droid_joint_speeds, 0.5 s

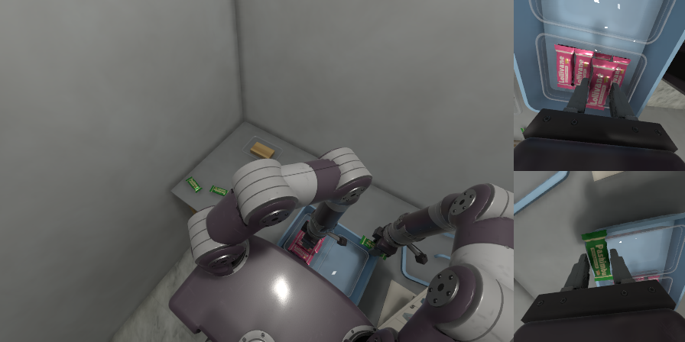R joints 1 41 38 88 0 12 -87, 422 -195 131, 0 0 -100, -100 6 0, 39. L joints -35 39 49 90 -1 1 123, 313 14 98, 1 0 -100, -100 5 -1, 39. Torso joints 824. Base. Camera 0 41 938, 45 33 -83, 58 -81 0

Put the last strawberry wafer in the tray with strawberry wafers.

[0.00, 0.00, 0.00, 0.00, 0.00, 0.00, 0.00, 0.61, 0.00, 0.28, 0.01, -0.21, 0.04, -0.08, -0.03, 0.60, 0.000, 0.000, 0.000, 0.000]
